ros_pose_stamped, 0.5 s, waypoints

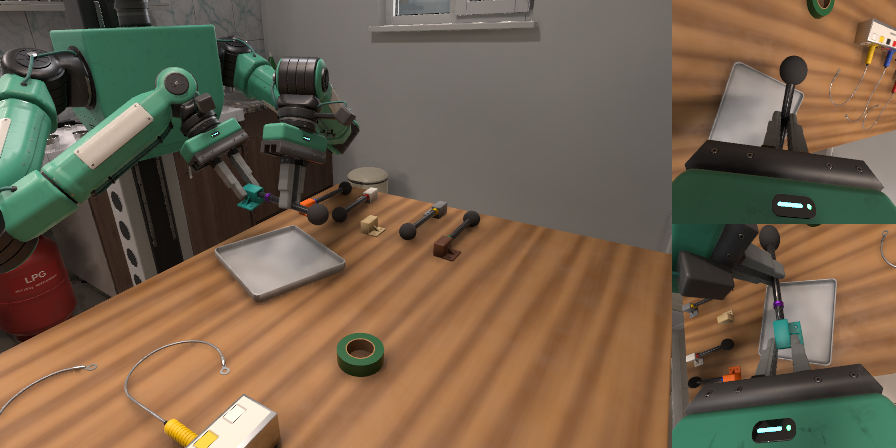R 545 -94 135, 58 17 -80, 1 -98 -21, 20. L 658 -91 134, 17 -40 -90, 0 -91 41, 11. Camera 1167 -537 405, -61 67 -42, 75 66 -4
right_pose: {position: {x: 0.5445, y: -0.0939, z: 0.1354}, orientation: {x: -0.948, y: 0.029, z: -0.301, w: 0.101}}
right_gripper: {position: 0.0200}
left_pose: {position: {x: 0.6580, y: -0.0911, z: 0.1344}, orientation: {x: 0.975, y: 0.016, z: 0.085, w: 0.207}}
left_gripper: {position: 0.0105}

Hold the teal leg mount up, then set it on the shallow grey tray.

right_pose: {position: {x: 0.5445, y: -0.0939, z: 0.1354}, orientation: {x: -0.948, y: 0.026, z: -0.300, w: 0.101}}
right_gripper: {position: 0.0000}
left_pose: {position: {x: 0.6503, y: -0.0908, z: 0.1341}, orientation: {x: 0.975, y: 0.014, z: 0.084, w: 0.207}}
left_gripper: {position: 0.0000}
